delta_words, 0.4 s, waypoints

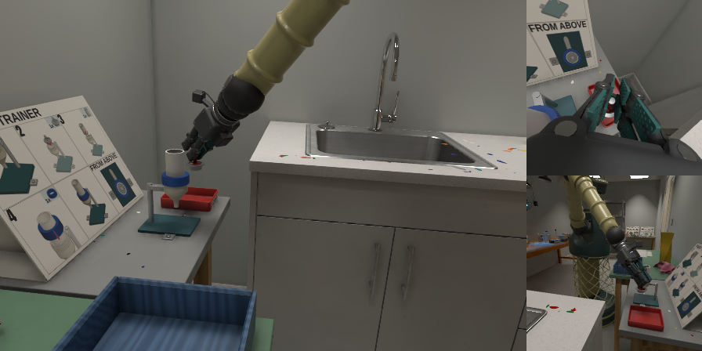R -159 244 942, -54 66 53, 70 0 71, 11. Camera 404, 1 31 95, 100 -4 0

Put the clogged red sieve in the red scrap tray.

R left 21 down 61 away 34 cw 2 close 11
